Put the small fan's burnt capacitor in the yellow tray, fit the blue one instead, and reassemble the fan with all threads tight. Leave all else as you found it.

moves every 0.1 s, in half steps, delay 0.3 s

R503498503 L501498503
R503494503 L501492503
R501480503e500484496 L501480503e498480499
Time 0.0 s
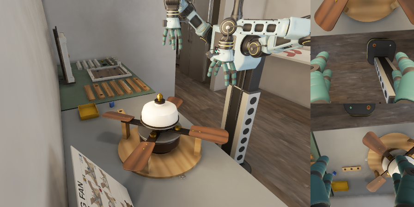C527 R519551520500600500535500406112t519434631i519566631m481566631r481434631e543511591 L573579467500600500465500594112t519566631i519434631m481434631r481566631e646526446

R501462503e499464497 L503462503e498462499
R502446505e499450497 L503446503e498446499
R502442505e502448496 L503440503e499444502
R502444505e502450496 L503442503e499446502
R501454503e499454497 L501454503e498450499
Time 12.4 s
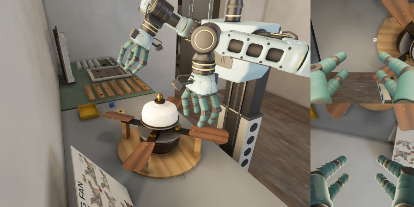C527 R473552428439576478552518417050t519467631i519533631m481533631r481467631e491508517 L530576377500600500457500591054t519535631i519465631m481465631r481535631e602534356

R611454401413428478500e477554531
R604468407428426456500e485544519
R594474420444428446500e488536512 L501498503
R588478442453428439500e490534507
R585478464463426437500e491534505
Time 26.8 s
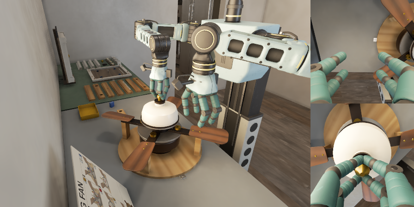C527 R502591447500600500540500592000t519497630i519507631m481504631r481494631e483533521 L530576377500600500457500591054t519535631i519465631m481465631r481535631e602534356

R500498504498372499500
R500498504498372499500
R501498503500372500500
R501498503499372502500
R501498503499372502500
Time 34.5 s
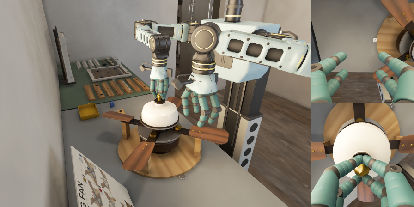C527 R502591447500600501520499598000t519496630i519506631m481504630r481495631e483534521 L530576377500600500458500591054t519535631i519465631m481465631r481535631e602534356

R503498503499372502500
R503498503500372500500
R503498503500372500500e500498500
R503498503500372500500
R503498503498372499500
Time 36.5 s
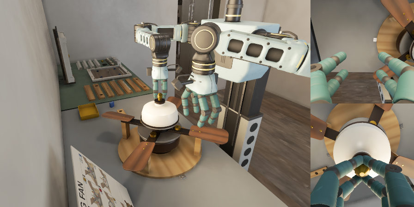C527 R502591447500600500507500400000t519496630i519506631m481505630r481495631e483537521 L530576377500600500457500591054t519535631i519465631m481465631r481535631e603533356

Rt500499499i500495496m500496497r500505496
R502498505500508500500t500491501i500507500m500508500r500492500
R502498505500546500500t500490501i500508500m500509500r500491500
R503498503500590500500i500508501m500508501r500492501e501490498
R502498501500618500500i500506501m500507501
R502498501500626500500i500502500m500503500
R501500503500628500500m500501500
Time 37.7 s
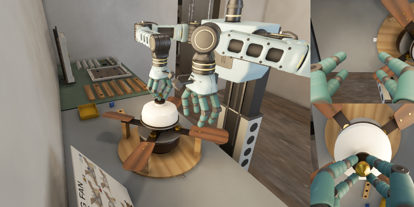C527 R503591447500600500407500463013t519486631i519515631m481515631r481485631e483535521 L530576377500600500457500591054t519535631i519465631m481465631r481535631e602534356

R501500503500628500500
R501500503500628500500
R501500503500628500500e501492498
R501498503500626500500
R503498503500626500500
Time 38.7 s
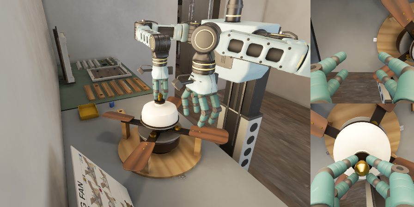C527 R503591447500600500508500600013t519486631i519514631m481515631r481485631e483534521 L530576377500600500457500591054t519535631i519465631m481465631r481535631e602534356

R501498503500628500500e501492498
R501498503500628500500
R501500503500628500500
R501500503500628500500
R501500503500628500500
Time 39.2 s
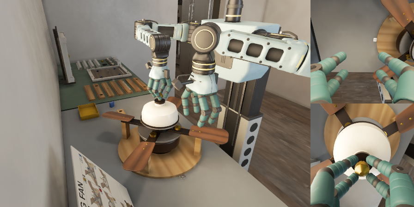C527 R502591447500600500589500546013t519486631i519514631m481515631r481485631e483533521 L530575377500600500457500591054t519535631i519465631m481465631r481535631e602534356

R501498503501628498500e502490496
R501498503501628498500
R501498503500620500500
R502498505500582500500
hold
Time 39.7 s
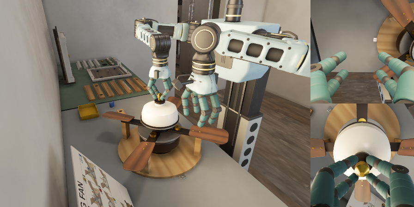C527 R502591447500600500590500457013t519486631i519514631m481515631r481485631e483532521 L530576377500600500457500591054t519535631i519465631m481465631r481535631e602534356

hold
R501500503
R501500503500500500500
hold
Rt500505500i500495500m500496500r500505500
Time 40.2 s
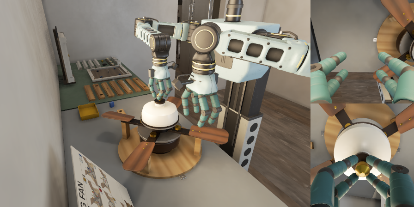C527 R503591447500600500562500421013t519486631i519514631m481515631r481485631e483530521 L530576377500600500457500591054t519535631i519465631m481465631r481535631e602534356

hold
Rm500496500r500505500
Rt500505500i500495500m500496500r500505500
Rt500505500i500495500m500496500r500505500
Ri500495500m500495500r500506500
R501500503500492500500t500503500i500496500m500495500
R501500503500454500500m500495500
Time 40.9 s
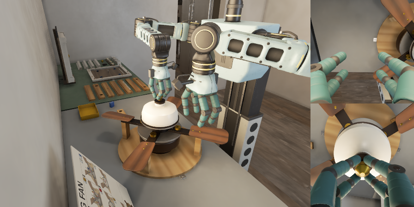C527 R502591447500600500561500421001t519492631i519509631m481511631r481491631e483530521 L530576377500600500457500591054t519535631i519465631m481465631r481535631e602533356

R501502503500412500500t499509496i500487494m500488494r500514493
R501502503499384502500t499516491i500475486m500477487r500525485
R503500503500376500500t499520488i500469480m500473482r500530480
R503498503500374500500t500520488i500468479m500472481r500531479
R503498503500372500500r500531479
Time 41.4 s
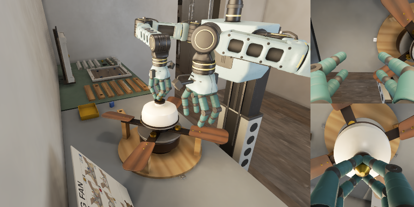C527 R502591447500600500585500447000t519495631i519507632m481506631r481494632e483531521 L530576377500600500457500591054t519535631i519465631m481465631r481535631e602534356

R503498503498372499500
R503498503498372499500
R501498503499372502500
R501498503499372502500e501496498
R501498503499372502500
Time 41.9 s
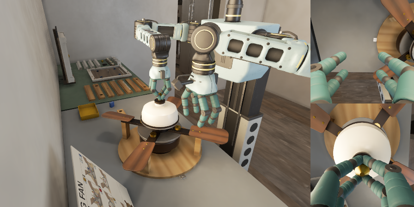C527 R502591447500600500590500543000t519496630i519506631m481505630r481495631e483533521 L530576377500600500457500591054t519535631i519465631m481465631r481535631e602533356

R501498503500372500500
R501498503500372500500
R501498503500372500500
R501498503500372500500
R501498503500372500500
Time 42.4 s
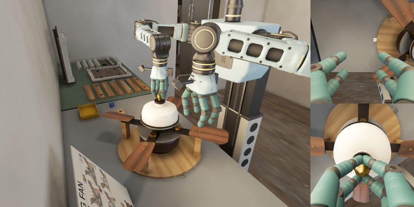C527 R502591447500600500521500598000t519496630i519506632m481505630r481495631e483533521 L530576377500600500457500591054t519535631i519465631m481465631r481535631e602534356

R501498503498372499500
R501498503498372499500
R501498503500372500500
R501498503499372502500
R503498503500372500500
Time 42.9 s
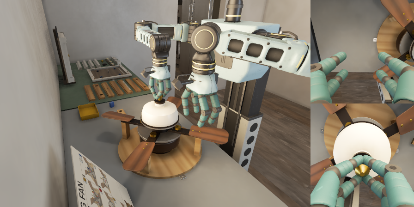C527 R502591447500600500421500561000t519496630i519506632m481505630r481495631e483535521 L530576377500600500457500591054t519535631i519465631m481465631r481535631e602534356

R503498503500372500500
R501498503500372500500e500498500
R501498503500372500500
R503498503500372500500
R503498503500372500500
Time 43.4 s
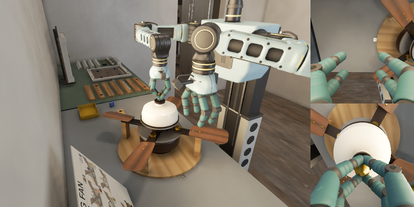C527 R502591447500600500403500475000t519496630i519506632m481505630r481495631e483536521 L530576377500600500457500591054t519535631i519465631m481465631r481535631e602534356

R503498503500372500500
R503498503500380500500
R503498503500416500500
hold
hold
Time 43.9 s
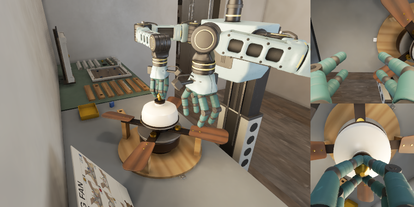C527 R502591447500600500480500402000t519496630i519506632m481505630r481495631e483536521 L530576377500600500457500591054t519535631i519465631m481465631r481535631e602533356

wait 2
R503498503500500500500t499517490i500472481m500475484r500527482
Rt499506495i500485490m500488492r500514491
Rt499494500i500502498m500504499r500497498
R503498503500508500500t500489501i500508500m500509501r500491500
R503498503500546500500
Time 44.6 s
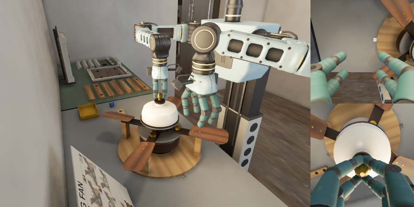C527 R502591447500600500507500400000t519496630i519506632m481505630r481495631e483537521 L530576377500600500457500591054t519535631i519465631m481465631r481535631e603533356

R501498503500588500500t500493501i500507501m500508502r500492501
R501498503500618500500t500498500m500505501r500496500
R501500503500626500500m500502500e501492498
R501500503500628500500
R501500503500628500500
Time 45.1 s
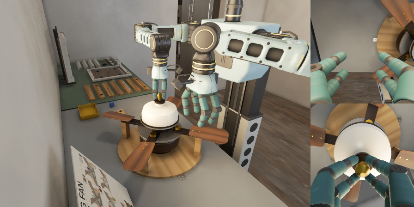C527 R503591447500600500482500402012t519486631i519513631m481513631r481487631e483536521 L530575377500600500457500591054t519535631i519465631m481465631r481535631e602533356

R501498503499628502500
R501498503499628502500
R500498504499628502500
R500500504498628499500
R501500503498628499500
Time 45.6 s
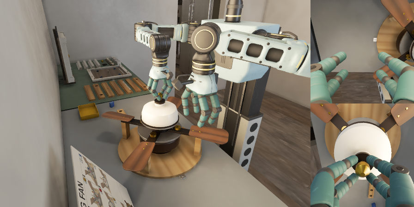C527 R503591447500600500407500463014t519485631i519515631m481515631r481485631e483535521 L530576377500600500457500591054t519535631i519465631m481465631r481535631e602534356

R501500503500628500500
R501498503500628500500
R501498503500628500500e501490498
R501498503500628500500
R503500503500628500500
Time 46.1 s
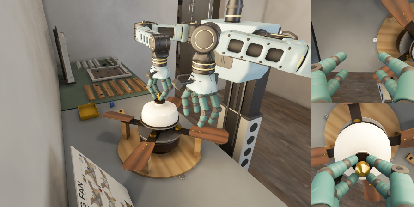C527 R502591447500600500420500560014t519485631i519515631m481515631r481485631e483535521 L530576377500600500457500591054t519535631i519465631m481465631r481535631e602534356

R503500503500628500500
R501500503500626500500
R501498503500626500500
R501498503500628500500
R501498503500628500500
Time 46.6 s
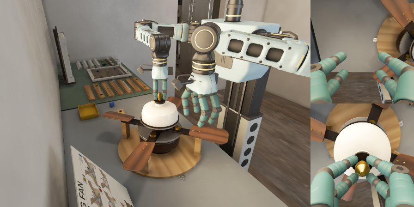C527 R503591447500600500509500600014t519485631i519515631m481515631r481485631e483534521 L530576377500600500457500591054t519535631i519465631m481465631r481535631e602533356

R501500503500628500500e502490496
R501500503500628500500
R501498503500628500500
R501498503500628500500
R500498504500628500500
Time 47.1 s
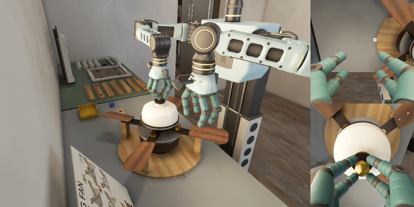C527 R502591447500600500589500546014t519485631i519515631m481515631r481485631e483533521 L530576377500600500457500591054t519535631i519465631m481465631r481535631e602534356

R500500504500628500500
R503500503498620499500
R503500503498582499500
R501498503500540500500
hold
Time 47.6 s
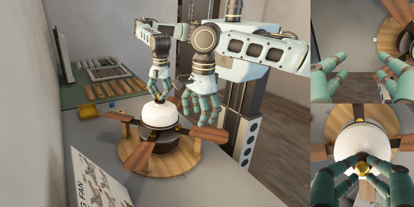C527 R502591447500600500580501440014t519485631i519515631m481515631r481485631e483531521 L530576377500600500457500591054t519535631i519465631m481465631r481535631e602534356

hold
hold
Rt500504500i500495500m500495500r500504500
hold
Rt500504500i500495500m500495500
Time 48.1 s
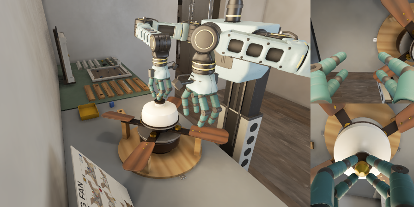C527 R502590447500600500561500421014t519485631i519515631m481515631r481485631e483531521 L530576377500600500457500591054t519535631i519465631m481465631r481535631e602534356

Rt500504500i500494500m500495500r500504500
Rt500504500i500494500m500495500r500504500
R501500503498492499500t500504500i500494500m500495500r500504500
R503500503498454499500t500505500m500499500r500504500
R502500505500412500500m500501500r500505500
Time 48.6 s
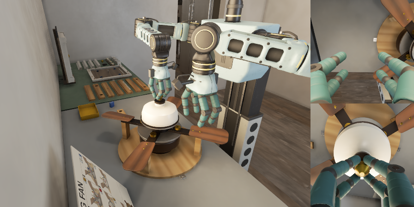C527 R502590447500600500561500421001t519491631i519508632m481509631r481490631e483531521 L530576377500600500457500591054t519535631i519465631m481465631r481535631e602534356

R500500504500384500500t500504498i500492496m500493497r500506497
R501502503500376500500t500511494i500480489m500481491r500518491
R503500503500374500500t500518489i500470480m500470482r500527482e500500500
R503500503499372502500t499520488i500468478m500469480r500529481
R500500504499372502500m500471480
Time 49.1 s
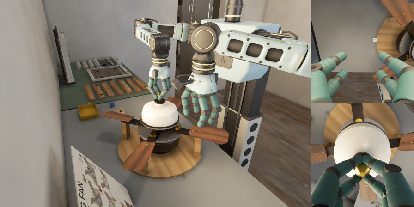C527 R502591447500600500593500464000t519494631i519507632m481506631r481493631e483532521 L530576377500600500457500591054t519535631i519465631m481465631r481535631e602534356

R500498504500372500500
R501498503500372500500
R501500503500372500500
R501500503499372502500
R501500503499372502500
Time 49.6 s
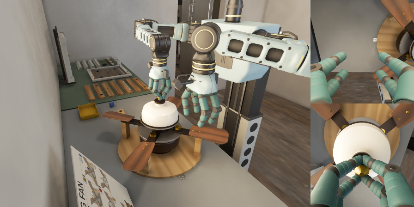C527 R503591447500600500580500560000t519496630i519506631m481503630r481494631e483532521 L530576377500600500457500591054t519535631i519465631m481465631r481535631e602534356

R501500503500372500500
R501500503500372500500
R501500503498372499500
R503500503498372499500e500502500
R503500503500372500500
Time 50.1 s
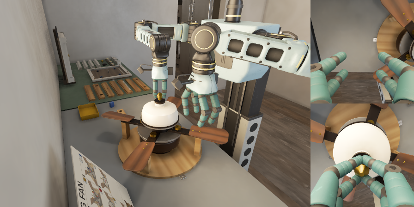C527 R502591447500600500491500600000t519496630i519506631m481503630r481494631e483534521 L530576377500600500457500591054t519535631i519465631m481465631r481535631e602534356

R504500502499372502500
R504500502500372500500
R503500503498372499500
R503500503500372500500
R503500503500372500500
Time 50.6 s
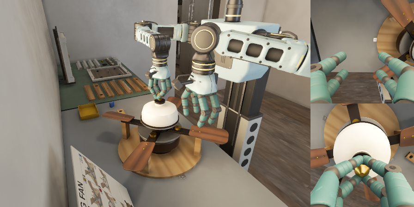C527 R502591447500600500406500535000t519496630i519506631m481503630r481494631e483535521 L530576377500600500457500591054t519535631i519465631m481465631r481535631e602534356

R503500503500372500500
R503500503500372500500
R503500503500372500500
R503500503500372500500e500498500
R503500503500372500500
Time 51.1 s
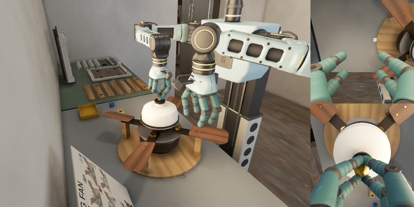C527 R502591447500600500415500447000t519496630i519506631m481503630r481494631e483536521 L530576377500600500457500591054t519535631i519465631m481465631r481535631e602534356

R503498503500378500500
R502492505500416500500
R502484505
R503472503
R501468503500498500500
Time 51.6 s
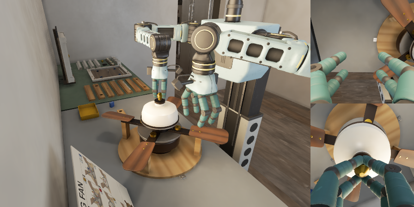C527 R502591447500600500497500400000t519496630i519506631m481503630r481494631e483536521 L530576377500600500457500591054t519535631i519465631m481465631r481535631e602534356

R499476502
hold
R501496503
hold
hold
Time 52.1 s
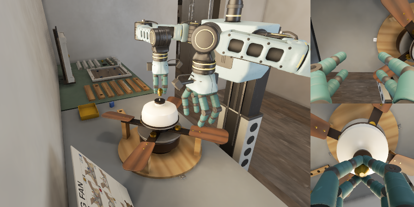C527 R503585447500600500507500400000t519496630i519506631m481503630r481494631e483534521 L530576377500600500457500591054t519535631i519465631m481465631r481535631e602534356

R496478518500508500500 L491502529
R487466538500516500500 L480506557
R472490571500532500500 L467510591
R460532601500544500500 L457512612
R455560618500552500500 L452514628e401488519
R455570622501554498500 L451514631
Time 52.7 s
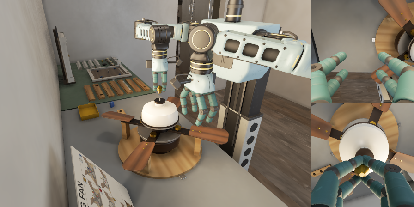C527 R501582451500600500500500400000t519496630i519506631m481503630r481494631e482533527 L528576383500600500457500590054t519535631i519465631m481465631r481535631e596533357

R456572621501554498500 L453516630
R457572619501554498500 L453516630
R457572619502554501500 L454516629
R457570619502556501500 L452516630
R457570619502554501500 L452516628
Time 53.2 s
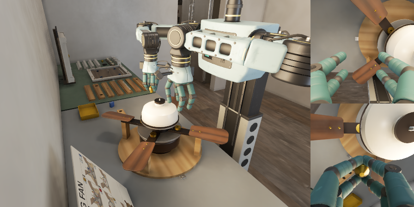C527 R492594474500600499464499407000t519496630i519506631m481503630r481494631e485539551 L518580408501600499457501590054t519535631i519465631m481465631r481535631e577531361

R455570618502554501500 L455514622
R457572619502554501500 L464512602
R457570619502554501500 L474510576
R457570617502554501500 L488506541
R456570616502554501500 L496502514
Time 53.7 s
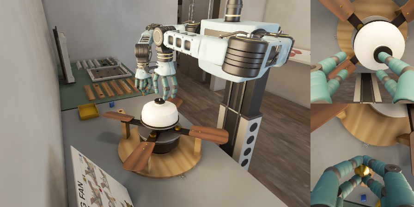C527 R481611501501600499428500430000t519496630i519506631m481503630r481494631e498543575 L506583437501600499457501590054t519535631i519465631m481465631r481535631e553532378

R456570616501556503500
R456568616501554503500
R456570616501554503500 L503498499
R456572614500552500500
R463580595500544500500
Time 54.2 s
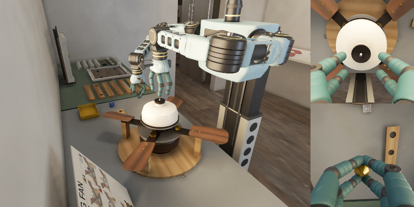C527 R470628529501600500405501467000t519496630i519506631m481503630r481494631e510543587 L503585448500600500457500591054t519535631i519465631m481465631r481535631e547532385

R474586572501534503500
R484574539501520503500
R495556515 L503500497
R500538500e476514480
R503528497
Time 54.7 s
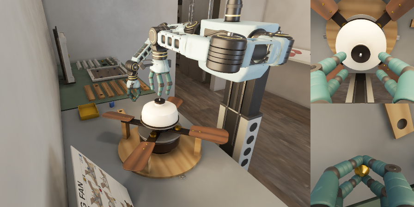C527 R461648554501600499400501506000t519496630i519506631m481503630r481494631e510546586 L502585448500600500457500591054t519535631i519465631m481465631r481535631e547532385

R502514496
hold
hold
hold
hold
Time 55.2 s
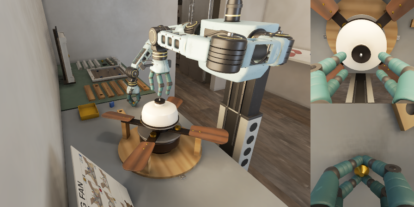C527 R460656555500600500400500508000t519496630i519506631m481503630r481494631e508548584 L503585448500600500457500590054t519535631i519465631m481465631r481535631e547532385

hold
L502500496
L503500495
hold
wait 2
R503504497 L503516499
